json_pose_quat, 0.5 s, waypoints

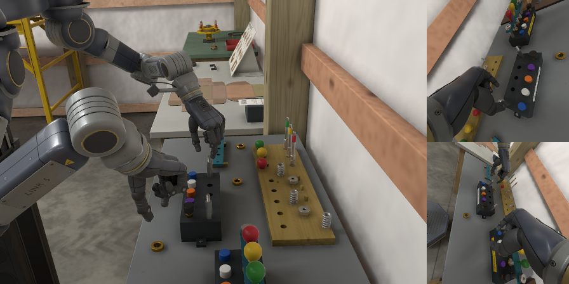R 363 -294 212, 0 0 -100, 47 88 0, 17, tips 15 24 124, 15 69 125, 7 43 74, -10 40 66, -21 39 59. L 436 51 146, -1 0 -100, -71 71 0, 24, tips 15 -20 124, 15 -74 125, 7 -43 74, -10 -40 66, -21 -39 60. Base. Camera 482 -848 598, -2 90 -43, 100 1 -4
{"right": {"position": [0.363, -0.294, 0.212], "rotation": [0.001, 0.242, 0.970, 0.002], "gripper": 0.017, "thumb": [0.015, 0.024, 0.124], "index": [0.015, 0.069, 0.125], "middle": [0.007, 0.043, 0.074], "ring": [-0.010, 0.040, 0.066], "little": [-0.021, 0.039, 0.059]}, "left": {"position": [0.436, 0.051, 0.146], "rotation": [0.003, 0.383, -0.924, -0.001], "gripper": 0.024, "thumb": [0.015, -0.020, 0.124], "index": [0.015, -0.074, 0.125], "middle": [0.007, -0.043, 0.074], "ring": [-0.010, -0.040, 0.066], "little": [-0.021, -0.039, 0.060]}, "base": [0.000, 0.000, 0.000]}

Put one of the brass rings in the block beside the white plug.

{"right": {"thumb": [0.016, 0.024, 0.124]}, "left": {"position": [0.510, 0.111, 0.109], "rotation": [0.000, 0.387, -0.922, 0.001], "thumb": [0.015, -0.019, 0.124], "index": [0.015, -0.075, 0.125], "ring": [-0.010, -0.041, 0.066]}}
